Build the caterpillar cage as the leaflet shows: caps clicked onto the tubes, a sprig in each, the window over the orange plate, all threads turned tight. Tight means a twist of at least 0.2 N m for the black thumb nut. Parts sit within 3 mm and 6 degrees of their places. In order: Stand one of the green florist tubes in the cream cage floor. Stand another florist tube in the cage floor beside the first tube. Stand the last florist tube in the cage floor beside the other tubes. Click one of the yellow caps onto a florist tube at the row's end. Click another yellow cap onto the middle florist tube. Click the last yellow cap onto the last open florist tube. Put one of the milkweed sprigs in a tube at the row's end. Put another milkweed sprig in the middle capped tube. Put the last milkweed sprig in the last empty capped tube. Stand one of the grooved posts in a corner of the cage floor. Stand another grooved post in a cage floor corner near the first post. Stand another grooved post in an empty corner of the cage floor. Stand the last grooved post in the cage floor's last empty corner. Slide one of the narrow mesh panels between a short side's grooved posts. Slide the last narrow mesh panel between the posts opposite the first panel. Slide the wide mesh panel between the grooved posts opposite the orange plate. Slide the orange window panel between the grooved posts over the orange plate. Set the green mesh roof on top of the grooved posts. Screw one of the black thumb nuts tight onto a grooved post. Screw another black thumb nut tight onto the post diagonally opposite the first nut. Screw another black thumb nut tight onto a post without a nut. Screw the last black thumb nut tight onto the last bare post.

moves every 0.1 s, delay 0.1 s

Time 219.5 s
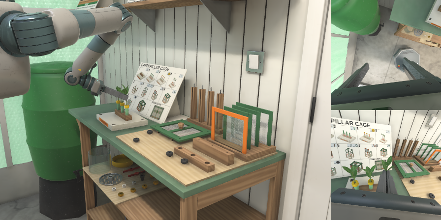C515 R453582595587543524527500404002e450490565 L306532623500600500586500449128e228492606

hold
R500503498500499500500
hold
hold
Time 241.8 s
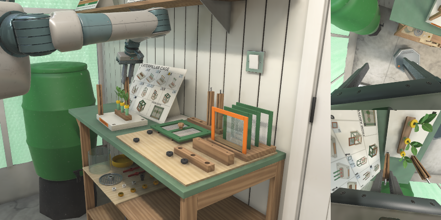C515 R446568637478591536414500449021e490493533 L306532623500600500586500449128e228492606

hold
hold
R501499498
hold
R501499497
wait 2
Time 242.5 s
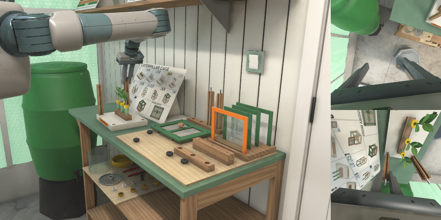C515 R446569637478591536414500449021e491493533 L306532623500600500586500449128e228492606

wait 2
R501501498
R501503498
R501505497
R501506498
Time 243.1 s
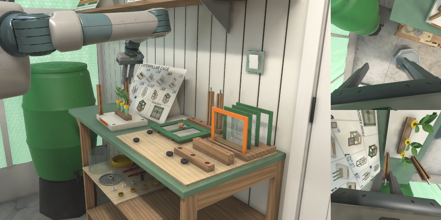C515 R446569637478591536414500449021e491494533 L306532623500600500586500449128e228492606

R500506498
R500506498
R500506498
R500507498
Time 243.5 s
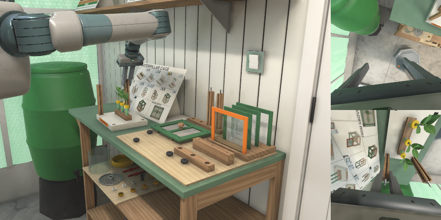C515 R446572636478591536414500449021e491495533 L306532623500600500586500449128e228492606

R500507498
R500507499
R500505499
hold
